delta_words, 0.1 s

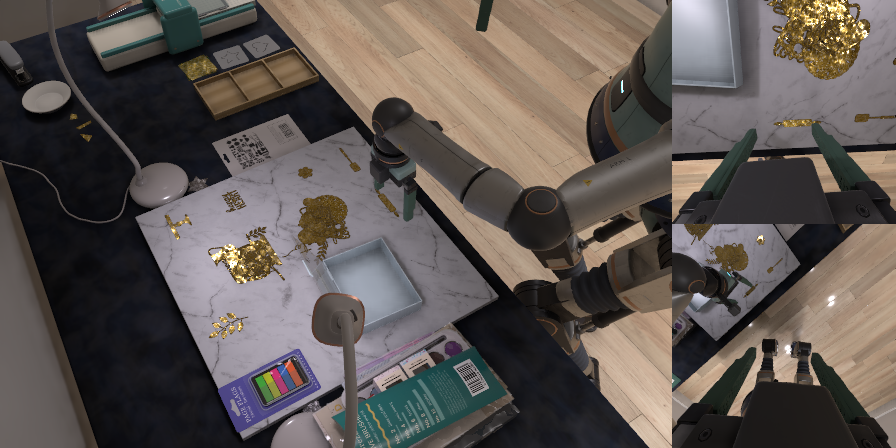R 240 587 892, 0 100 0, 26 0 97, 80. L 103 907 751, 7 99 10, -56 -4 82, 80. Camera 1708, -1 80 61, 100 1 0

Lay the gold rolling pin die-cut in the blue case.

R right 0 L left 7 down 4 away 16 tipnear 3 tipleft 3
